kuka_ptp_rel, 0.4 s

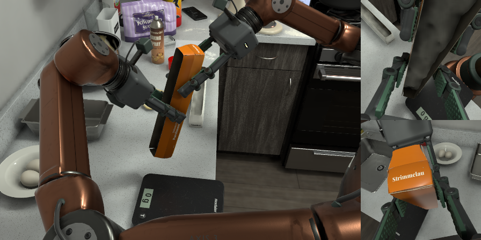R joints 63 30 -38 93 -98 63 -22, 561 145 310, 20 80 -57, 98 -18 8, 46. L joints 51 56 -34 80 -70 86 -74, 571 167 236, -6 -68 -73, -98 18 -9, 47. Torso joints 511. Camera 53 567 739, 60 -49 -64, -63 -78 1

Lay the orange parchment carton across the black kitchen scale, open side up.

R: PTP_REL {A1 0.07, A2 0.07, A3 -0.02, A4 0.01, A5 0.04, A6 0.14, A7 0.08}
R: GRIP(86.6)
L: PTP_REL {A1 0.03, A2 0.00, A3 -0.01, A4 0.04, A5 0.00, A6 -0.02, A7 0.06}
L: GRIP(43.5)
